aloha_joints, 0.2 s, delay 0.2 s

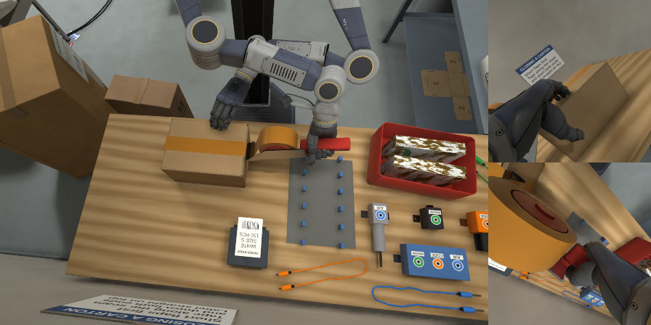R joints -30 82 -90 40 -121 72 79, 571 204 197, 90 0 -43, -43 9 -90, 0, tips 24 61 109, 21 42 78, 5 33 75, -8 28 72, -18 27 75. L joints 24 51 -120 111 -27 -72 91, 392 -78 136, 45 -25 -86, -75 41 -52, 83, tips 15 2 124, 21 -95 125, 4 -96 125, -12 -96 122, -27 -95 107. Torso joints 642. Base. Camera 813 63 926, -32 -7 -94, -6 100 -5
[0.414, 0.888, -2.094, 1.940, -0.469, -1.248, 1.591, 0.86, 0.015, 0.002, 0.124, 0.021, -0.095, 0.125, 0.004, -0.096, 0.125, -0.012, -0.096, 0.122, -0.027, -0.095, 0.107, -0.519, 1.432, -1.570, 0.696, -2.113, 1.265, 1.370, 0.00, 0.024, 0.061, 0.109, 0.021, 0.042, 0.078, 0.005, 0.033, 0.075, -0.008, 0.028, 0.072, -0.018, 0.027, 0.075, 0.642, 0.000, 0.000, 0.000]

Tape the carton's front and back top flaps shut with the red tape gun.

[0.410, 0.889, -2.085, 1.932, -0.439, -1.244, 1.582, 0.70, 0.015, 0.002, 0.124, 0.021, -0.093, 0.126, 0.003, -0.089, 0.125, -0.012, -0.096, 0.122, -0.027, -0.096, 0.107, -0.529, 1.394, -1.587, 0.662, -2.118, 1.250, 1.355, 0.00, 0.031, 0.078, 0.096, 0.020, 0.038, 0.073, 0.005, 0.034, 0.070, -0.008, 0.028, 0.068, -0.016, 0.027, 0.072, 0.642, 0.000, 0.000, 0.000]
